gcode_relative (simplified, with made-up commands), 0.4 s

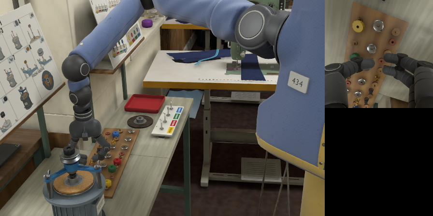R 450 -690 76, 0 1 -100, 84 -55 -1, 17, tips 0 -20 159, 15 19 160, -15 19 160. Base. Camera 1063 538 936, -55 -71 -44, -78 63 -4

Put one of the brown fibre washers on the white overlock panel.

G91 G1 X47.1 Y6.2 Z-26.1 A4.7 B-3.5 C-17.1 S16.7
M100 (base) 0.0 0.1 0.0
